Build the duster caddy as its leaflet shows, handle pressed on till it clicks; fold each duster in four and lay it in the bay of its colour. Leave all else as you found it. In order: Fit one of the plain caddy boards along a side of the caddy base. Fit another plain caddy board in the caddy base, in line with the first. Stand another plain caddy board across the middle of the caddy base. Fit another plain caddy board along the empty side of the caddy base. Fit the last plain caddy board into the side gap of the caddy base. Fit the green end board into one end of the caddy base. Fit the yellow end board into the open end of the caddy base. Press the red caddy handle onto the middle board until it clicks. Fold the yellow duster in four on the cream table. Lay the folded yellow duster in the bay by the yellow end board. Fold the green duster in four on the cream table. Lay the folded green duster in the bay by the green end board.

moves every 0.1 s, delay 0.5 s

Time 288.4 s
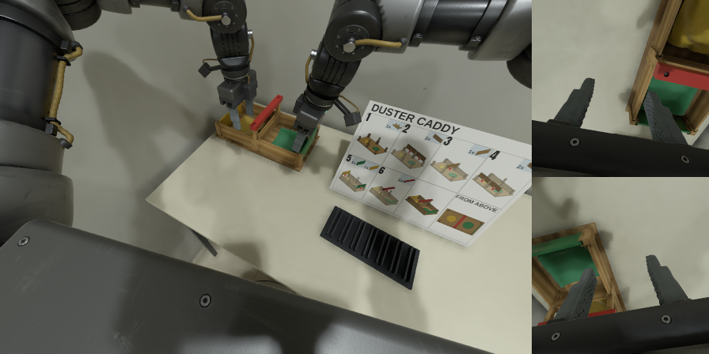C555 R528597346486599507450499414060e586518305 L488598368505600498549500587060e433513339 E515555

done
